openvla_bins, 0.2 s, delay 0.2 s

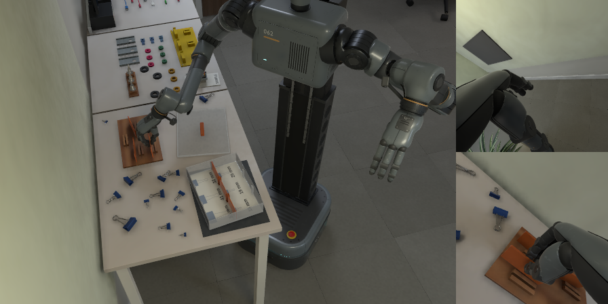R -319 -39 1819, 2 67 74, -96 23 -18, 0, tips 16 40 123, 24 54 124, 6 53 124, -13 41 62. L 410 13 1161, 3 67 74, 53 -64 56, 96, tips 17 13 122, 29 -106 123, 6 -107 125, -18 -107 121. Base. Camera 1383, -3 -67 -74

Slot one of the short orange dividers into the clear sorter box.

147 136 105 127 106 104 0 128 128 128 128 128 128 128 128 128 128 128 127 128 128 128 128 128 128 255 128 128 128 128 128 128 128 128 128 128 128 128 128 128 128
